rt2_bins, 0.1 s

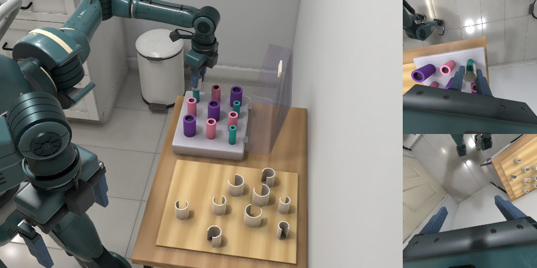R 404 -103 443, 0 0 -100, 0 100 0, 110. L 179 599 125, -12 -5 -99, -1 100 -5, 26. Base. Camera 765 -342 1040, -36 59 -72, 86 52 0

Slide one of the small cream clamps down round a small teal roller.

0 128 128 128 128 128 128 0 128 128 126 132 122 130 217 128 128 128
